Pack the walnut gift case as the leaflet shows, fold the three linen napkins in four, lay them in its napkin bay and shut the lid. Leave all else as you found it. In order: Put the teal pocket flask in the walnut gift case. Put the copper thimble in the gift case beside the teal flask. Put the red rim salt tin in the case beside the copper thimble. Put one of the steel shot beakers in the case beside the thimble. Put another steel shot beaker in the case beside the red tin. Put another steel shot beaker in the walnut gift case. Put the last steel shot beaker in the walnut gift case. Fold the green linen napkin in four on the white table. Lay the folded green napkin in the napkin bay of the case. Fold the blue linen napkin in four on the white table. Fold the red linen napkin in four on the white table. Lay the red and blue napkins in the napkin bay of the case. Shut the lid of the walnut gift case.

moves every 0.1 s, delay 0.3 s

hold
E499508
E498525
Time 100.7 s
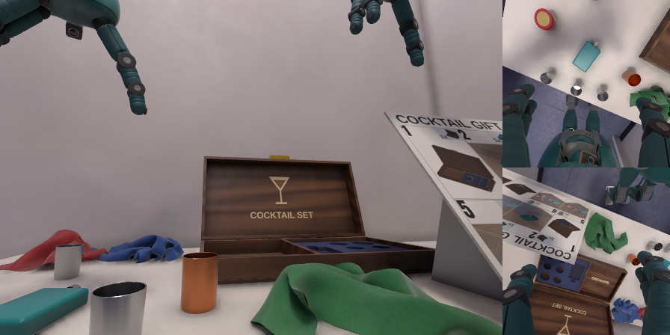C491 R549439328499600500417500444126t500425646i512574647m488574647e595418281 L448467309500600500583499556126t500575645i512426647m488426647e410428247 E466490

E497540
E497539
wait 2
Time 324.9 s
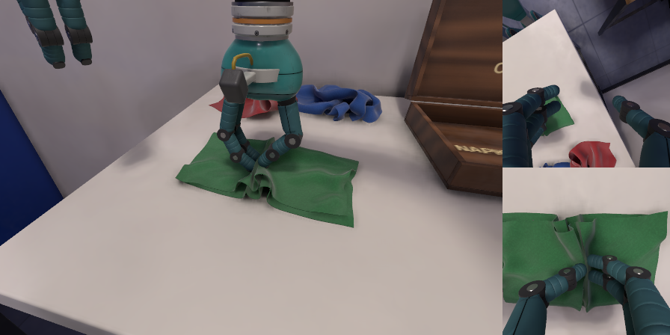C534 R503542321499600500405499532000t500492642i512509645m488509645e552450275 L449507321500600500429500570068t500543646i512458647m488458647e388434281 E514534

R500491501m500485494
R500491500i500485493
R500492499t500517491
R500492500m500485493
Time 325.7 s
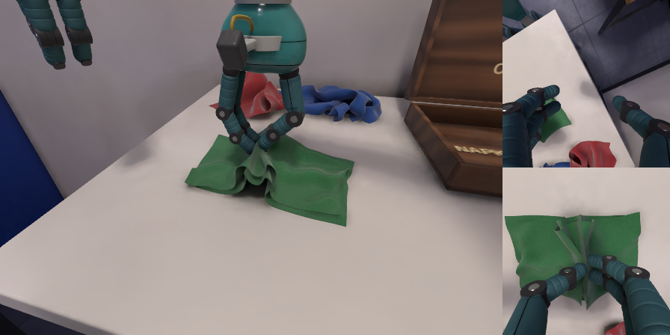C534 R499536324499600500406499534000t500492643i512509645m488509645e548447276 L445509325500600500431500572068t500543646i512458647m488458647e383436286 E514534

R500499500
hold
hold
Rt500514493i500488495m500488494
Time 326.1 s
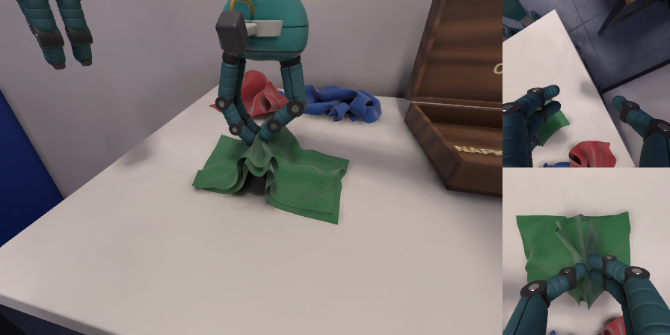C534 R499534324499600500406499534000t500492643i512509645m488509645e549446276 L445509325500600500431500572068t500543646i512458647m488458647e383436286 E514534

R500501500t500499499i500501499m500501499
Rt500483502i500516501m500515501
Rt500477503i500521501m500520501
Rt500479503i500519502m500518502
Rt500490501i500510501
Rm500504500
Ri500501500
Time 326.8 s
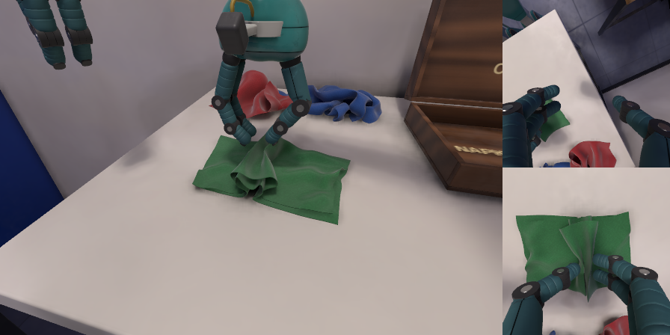C534 R499534324499600500406499534032t500475645i512524646m488524646e549446276 L445509325500600500431500572068t500543646i512458647m488458647e383436286 E514534

hold
R500501500
hold
R500502500
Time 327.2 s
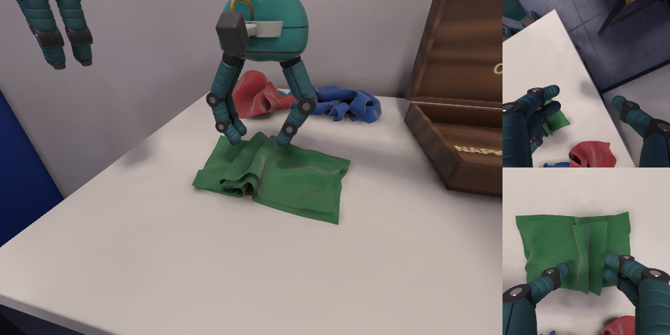C534 R499534324499600500406499534044t500469645i512530647m488530647e549447276 L445509325500600500431500572068t500543646i512458647m488458647e383436286 E514534

R500502500
R500502500
hold
R500502500
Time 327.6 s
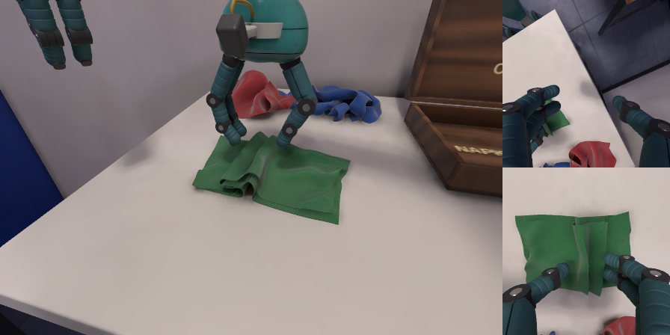C534 R499535324499600500406499534044t500469645i512530647m488530647e549447276 L445509325500600500431500572068t500543646i512458647m488458647e383436286 E514534

hold
R500502500
hold
R500501500
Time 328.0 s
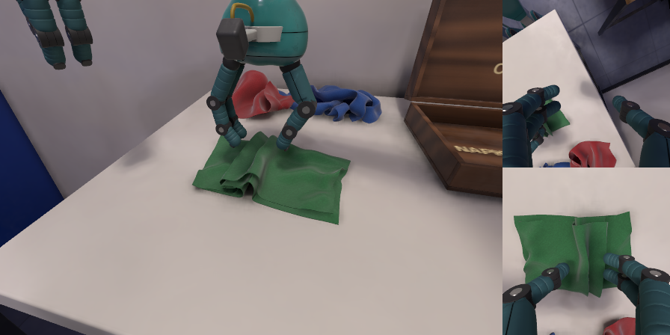C534 R499536324499600500406499534044t500469645i512530647m488530647e549447276 L445509325500600500431500572068t500543646i512458647m488458647e383436286 E514534

hold
hold
R500498500t500505500i500495500m500495500 L501501500500502500500t500495500i500505500m500505500
R500496500 L502502500500504499500
R500492500t500505500i500495500m500495500 L503503501500506499500t500495500i500505500m500505500
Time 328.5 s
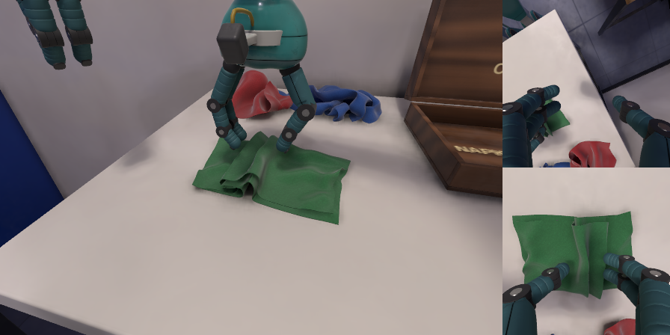C534 R499536324499600500406499534044t500469645i512530647m488530647e548448276 L445509325500600500431500572068t500543646i512458647m488458647e383436286 E514534

R500489500m500498500 L504504501500508500500t500496500
R501487500t500509497i500492498m500493498e499489498 L506505501500510500500t500490498i500508499m500508499
R502486500t500503499i500497499m500498499 L506506501500511500500t500499500i500501500m500501500
R501485500t500508498i500494499m500494499 L506506501500511500500t500502500m500499500
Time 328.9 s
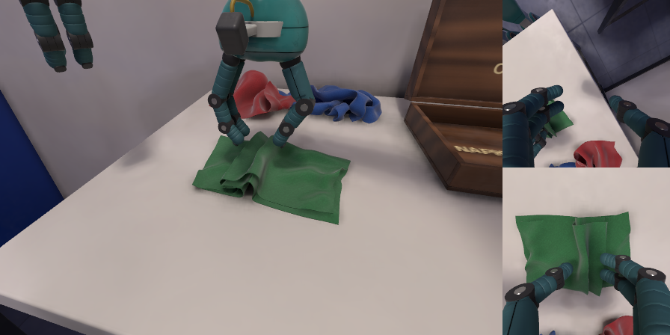C534 R499533324499600500406499534033t500475645i512525647m488525646e549446276 L446510325500600500437500578057t500538646i512463647m488463647e384436287 E514534

R501485500t500497502i500502501m500502501 L506505502500511500500
R501487499t500496502 L507505502500511500500
R502489499 L508506501500511500500
R505492498 L510506502500511500500
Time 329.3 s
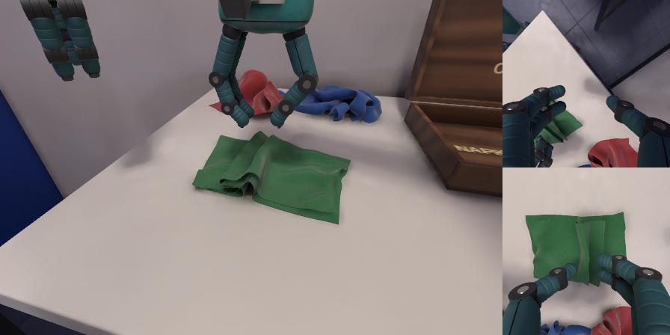C534 R500526324499600500406499534022t500481644i512520646m488520645e550441275 L449512326500600500451500587054t500536645i512465646m488465647e386437289 E514534

R507495498i500501500 L511506503500512500500e510500507
R508498498 L513507503500512500500e511500508
R509500497 L514507502500511500500e511502508
R510501497 L513508502500511500500e511504509
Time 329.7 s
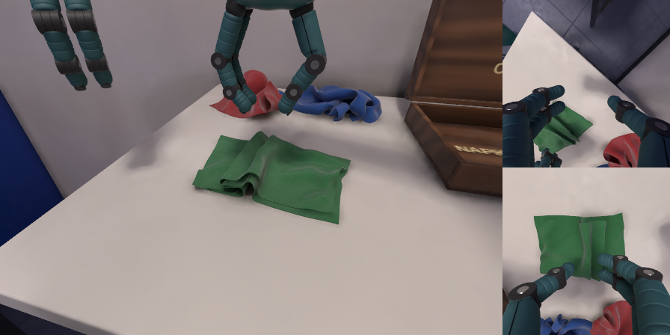C534 R502523323499600500406499534029t500476646i512522646m488523646e552439274 L453515327500600500466500594055t500537645i512464646m488465646e390438292 E514534

R509499497 L514506503501511499500
R510501497 L514508503500511500500
R509499497 L514506503500511500500
R509500497 L513507503500511500500
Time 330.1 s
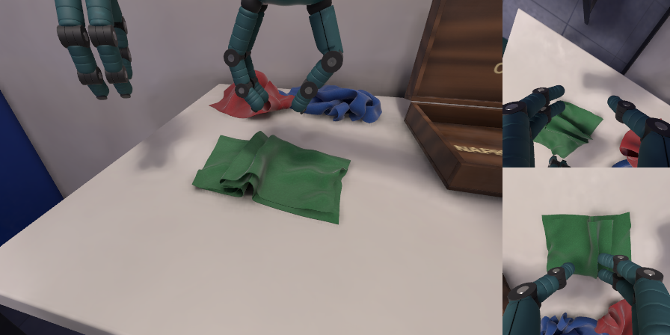C534 R505523321499600500406499534030t500476646i512523646m488523646e556438273 L459518328500600500483500598055t500537645i512464646m488465646e394440296 E514534

R509501497 L513507503500511500500
R510500498e505495497 L514507503500511500500
R510500497e505495497 L514507503500511500500
R509499497 L514507502500511499500
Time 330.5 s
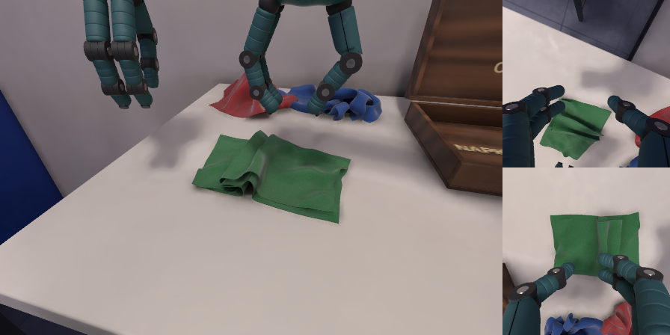C534 R513521317499600500405499532030t500476646i512523646m488523646e564435271 L469520325500600500497500600055t500537645i512464646m488465646e404440294 E514534

R509501497 L514508502500511500500
R509503497 L514508503500511500500
R509506497 L515509503500511500500
R507513498 L516511500500508500500
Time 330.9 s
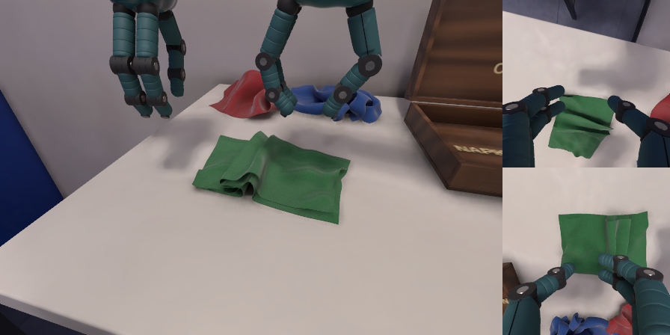C534 R513523319499600500406499534030t500476646i512523646m488523646e563435271 L471524330500600499516501599055t500537645i512464646m488465646e406444302 E514534

R504519499 L515512499501504500500
R502522499 L513512499
R501520499 L511511498500500499500
R500515499 L507508498
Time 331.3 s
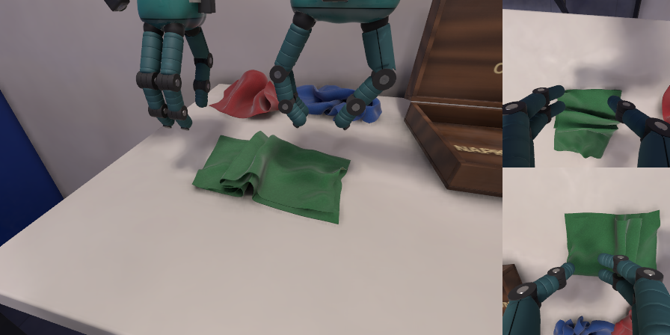C534 R516528318499600500406499534030t500476646i512523646m488523646e565438271 L478529330499600500528500596055t500537645i512464646m488465646e412447305 E514534

R500510500e496503502 L505505499
R500505500
hold
hold
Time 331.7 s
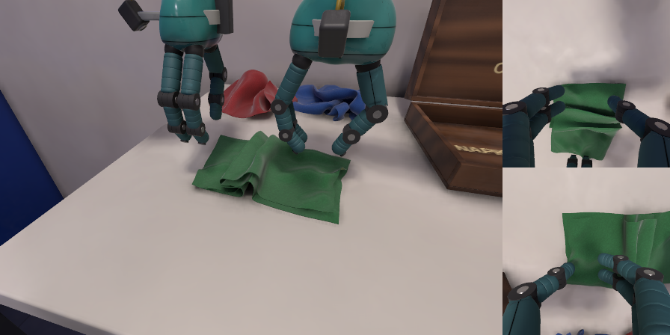C534 R520533315499600500405499532030t500476646i512523646m488523646e569440271 L485531326500600500526500597055t500537645i512464646m488465646e419448301 E514534

hold
R500502501 L501503500
R499505501 L502507499
R498508500 L503511499
R498510500 L504513499
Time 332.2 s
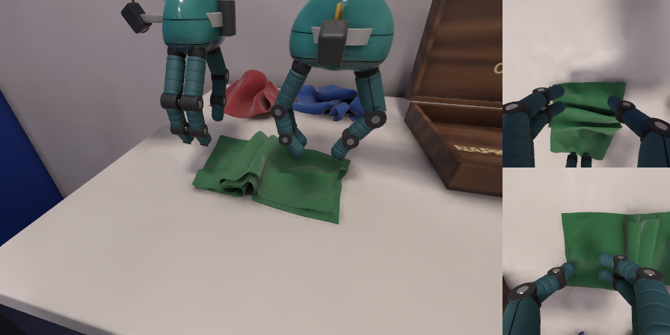C534 R520534315499600500405499532030t500476646i512523646m488523646e569440271 L485532326500600500526500597055t500537645i512464646m488465646e419448302 E514534

R498511500 L504515499
R498510500 L504515499
R499509500 L503512499
R500509500 L501510499
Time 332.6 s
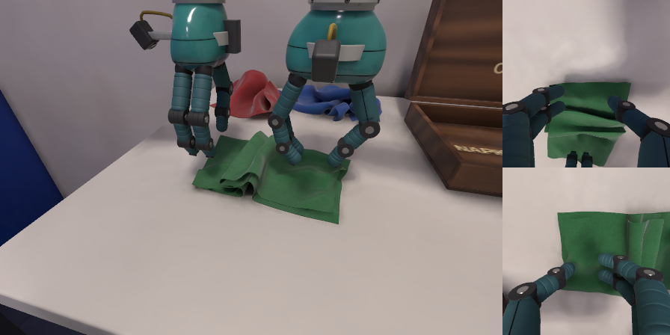C534 R520538315499600500405499532030t500476646i512523646m488523646e568443272 L487537326500600500526500597055t500537645i512464646m488465646e421451303 E514534

R500508500 L500508500
R500507501 L500507500
R500506501 L501505500
R500505500 L501505500
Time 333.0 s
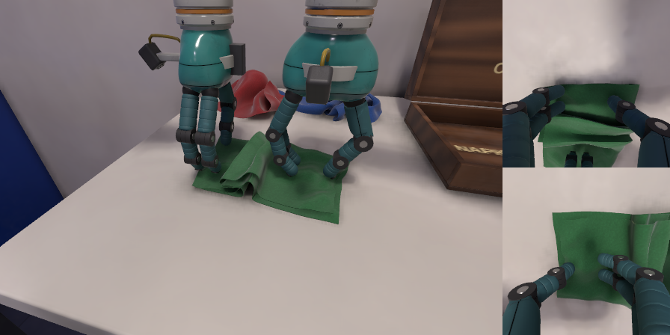C534 R519542315500600500405500532030t500476646i512523646m488523646e567445273 L488542325500600500525500597055t500537645i512464646m488465646e422454303 E514534

R500503499 L500503500
hold
hold
Rt500499500 L497503501
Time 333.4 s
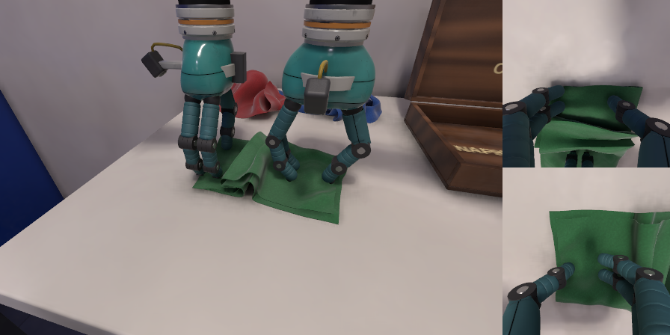C534 R516545318500600500406500534030t500476646i512523646m488523646e562448275 L484544329500600500528500596055t500537645i512464646m488464646e419456308 E514534

L495503501
L492503502e496497499
L490502503m500499501
L490502503
L490503503i500499501
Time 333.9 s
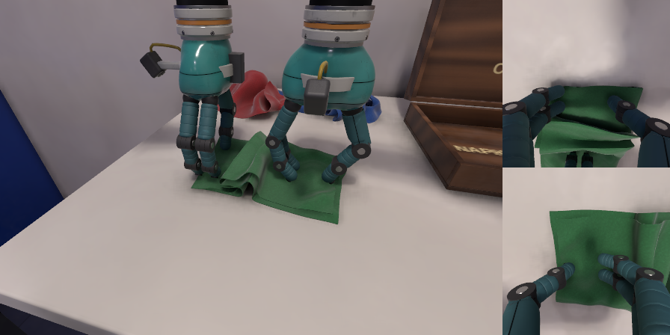C534 R520541317500600500405500532030t500476645i512523646m488523646e567444274 L487541327501600499525500597055t500537645i512464646m488465646e422452304 E514534

Rt500499501 L490503503
Ri500500501 L490503503
L490503503i500500501
Rt500498501 L489503503
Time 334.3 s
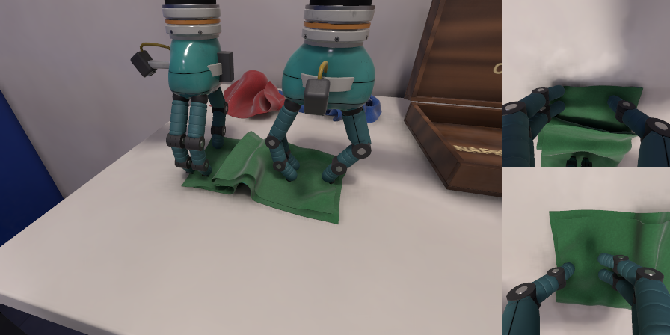C535 R522543317500600500405500532030t500476645i512523646m488523646e570446274 L486543328501600499525501597056t500537645i512464646m488464647e422453304 E514534

L489503503
Ri500501500 L490503504
L490503504
L489503503
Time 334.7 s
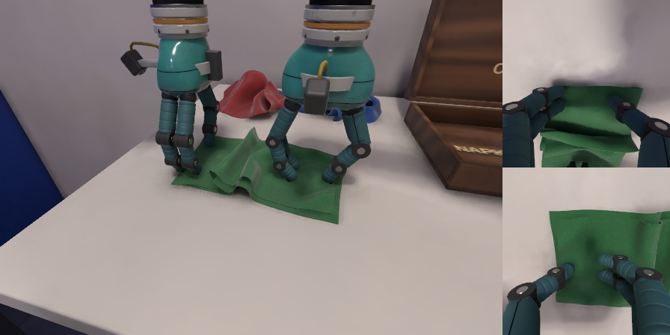C534 R519541317500600500405499532030t500476646i512522647m488523646e567444274 L480541329501600499525501597056t500537645i512464647m488464647e416451303 E514534

L489503503m500500499
L490503503
L490503503
Rt500498500 L490503503
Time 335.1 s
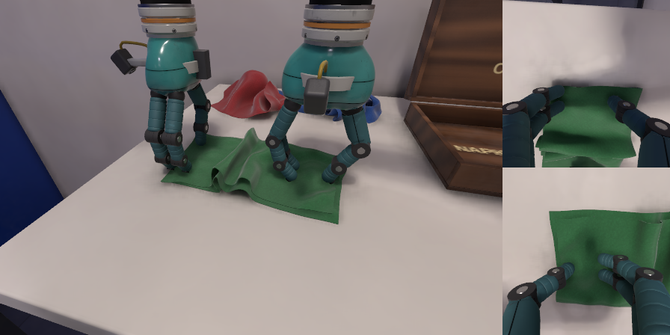C535 R522543317500600500405500532030t500476646i512523647m488523646e570446274 L479542331501600499525501597056t500537645i512464647m488464647e416453302 E514534

L490503503
L490503503
L490503504
L490503504i500499500
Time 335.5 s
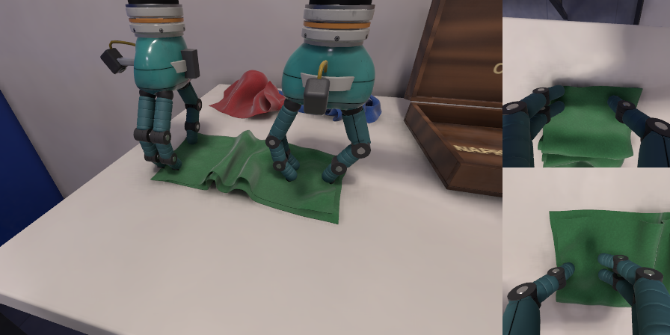C535 R522543317500600500405500532030t500476645i512523647m488523646e570446274 L475542332500600499525501597056t500537645i512464647m488464646e414453301 E514534

L491503503
L492503502
Rt500499501i500502500
hold
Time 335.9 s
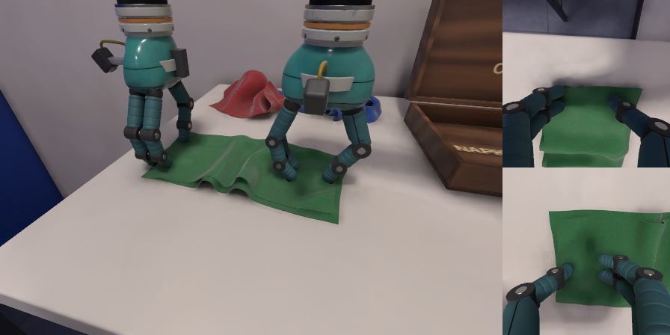C535 R522543317500600500405499532030t500476645i512523647m488523646e570446274 L472542333500600499525501597056t500537645i512464647m488464646e412453301 E514534

hold
L498503501500501500500
L497503501500502500500
L497503501501502500500
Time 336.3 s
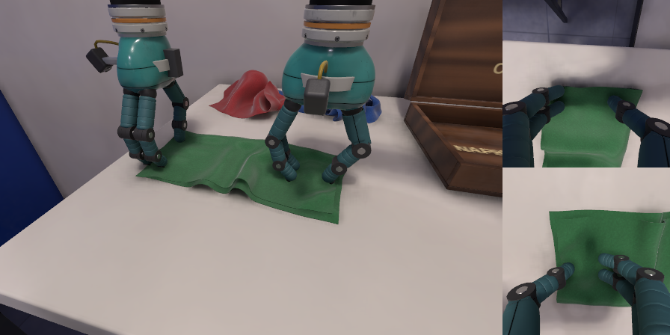C535 R522543317500600500405500532030t500476645i512524646m488523646e570446274 L471543333500600500525500597056t500537645i512464646m488464646e411453300 E514534

Ri500500501 L497503501501502500500
L497503501500502500500i500500501
Ri500499500 L497503501500502500500
L497503501500503500500
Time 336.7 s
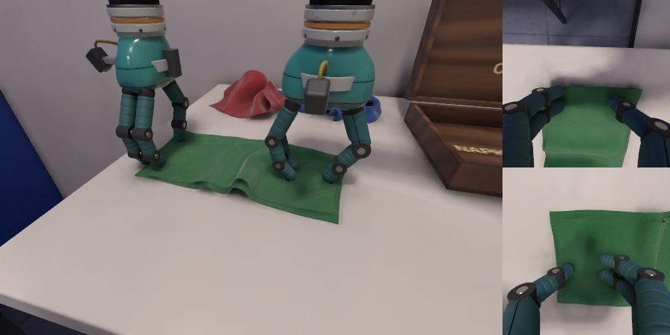C535 R522543317500600500405500532031t500476645i512524647m488523646e570446274 L470543334500600500528500596056t500537645i512464646m488464646e411453300 E514534

L497503501
L497503501501502500500
L497503501501502500500
L497503501500503500500i500501500
